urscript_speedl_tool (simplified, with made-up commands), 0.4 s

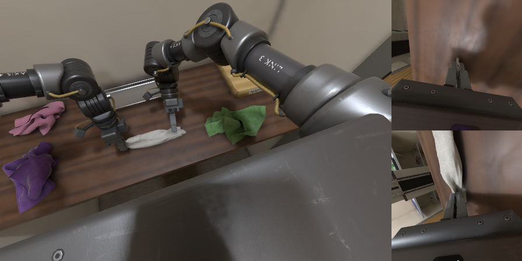R -85 594 316, 9 68 -72, -22 72 65, 3. L -270 598 242, 10 96 -27, -32 29 91, 5. Base. Camera 620, 0 89 46, 100 0 0

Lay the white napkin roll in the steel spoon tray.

right: speedl(in_tool([0.002, 0.013, -0.011, 0.00, 0.00, 0.00]), a=5)
right: rq_move(247)
left: speedl(in_tool([0.002, 0.013, -0.002, 0.02, 0.01, 0.00]), a=5)
left: rq_move(245)
set_base([0.000, 0.000, 0.000])
